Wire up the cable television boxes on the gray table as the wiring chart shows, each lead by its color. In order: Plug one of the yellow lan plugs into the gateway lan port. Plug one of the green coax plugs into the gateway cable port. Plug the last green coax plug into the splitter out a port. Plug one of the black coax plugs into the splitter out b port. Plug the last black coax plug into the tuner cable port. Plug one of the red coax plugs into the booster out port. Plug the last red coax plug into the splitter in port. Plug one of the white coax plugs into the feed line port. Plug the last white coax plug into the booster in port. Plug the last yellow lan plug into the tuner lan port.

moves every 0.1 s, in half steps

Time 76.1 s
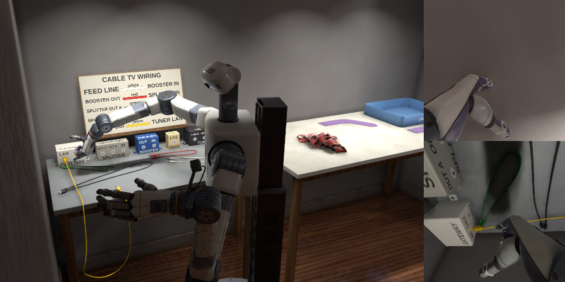C521 R333681700404519523513596474070t515488623i515603625m507544574r490541566l478539559e449627717 L444615470421499562561509578096t515512623i521394624m504394625r487393622l472396602e495696489

hold
R512504500502498496500t500514502i500490501
R524510502507496492500t501516500i500488501
R536514507512490481500t500514499i500489500
R543516510520484470500t500509493i500491491
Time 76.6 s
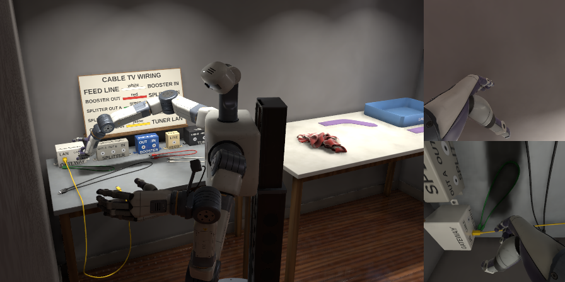C521 R337683701405522521518596477051t515502624i515592626m507544574r490541566l478539559e451627719 L444615470421499562561509578096t515512623i521394624m504394625r487393622l472396602e495696489

R547516510525480463500t500511486i500490485e502478499
R551518508528476456500t501511484i501489483
R552520507529476454500t501512488i501490489
R551522508529476454500t501512495i501490496
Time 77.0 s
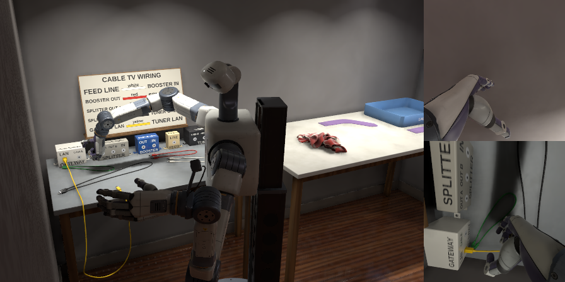C521 R349688702413548512549587502029t516516608i516577608m507544574r490541566l478539559e451623718 L444615470421499562561509578096t515512623i521394624m504394625r487393622l472396602e495696490

R549520509531476454500t501510498i501490499
R548520507531476454500t501510499i501489500
R550522506530476453500t501506500i501495500
R548522507529476454500t501504500i501496500
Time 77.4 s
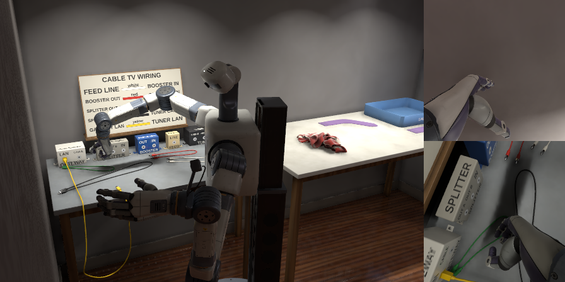C521 R360693704431572511571564530011t517528606i517565608m507544574r490541566l478539559e448621714 L444615470421499562561509578096t515512623i521394624m504394625r487393622l472396602e495696490

R547522510531476454500t500496500i501497499
R546524508531476454500t500502498i502489496m500500498r500500498l501500498e475510473
R543524507530476455500t500501500i500499500m500500501r500499500l501500500e475514473
R541526507528478456500
